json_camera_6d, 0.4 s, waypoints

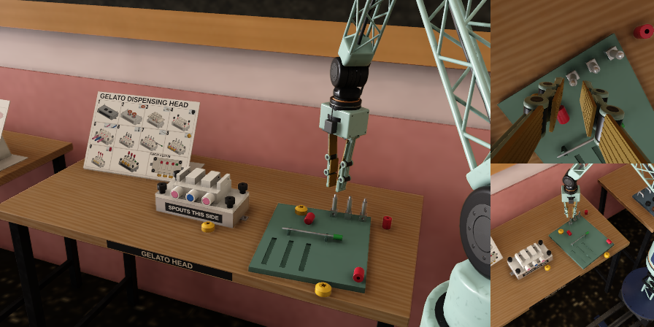R 280 55 1465, -3 92 40, 57 34 -75, 27. Base. Camera 765, 2 -92 -40
{"arm": {"position": [0.280, 0.055, 1.465], "rotation": [0.819, -0.208, 0.535, 0.573, 0.340, -0.745], "gripper": 0.027}, "base": [0.000, 0.000, 0.000]}

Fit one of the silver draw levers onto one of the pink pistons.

{"arm": {"position": [0.281, 0.105, 1.488], "rotation": [0.827, -0.204, 0.524, 0.562, 0.343, -0.753], "gripper": 0.027}, "base": [0.000, 0.000, 0.000]}
